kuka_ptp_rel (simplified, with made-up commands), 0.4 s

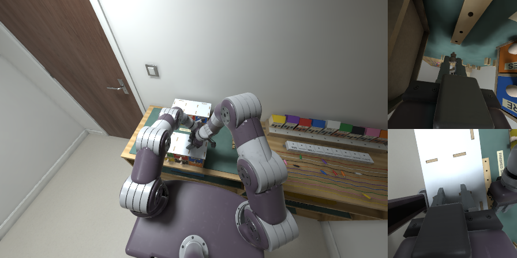R joints -30 46 4 109 -99 -27 44, 392 120 176, -1 51 -86, 100 0 -1, 40. L joints 0 63 35 48 -117 -55 -133, 540 31 81, 2 -72 -69, 100 7 -4, 16. Torso joints 832. Base. Camera 12 15 869, 58 12 -81, 20 -98 0

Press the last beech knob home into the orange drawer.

R: GRIP(40.1)
L: PTP_REL {A1 8.62, A2 -14.58, A3 2.74, A4 14.72, A5 2.27, A6 -6.03, A7 17.05}
L: GRIP(0.0)
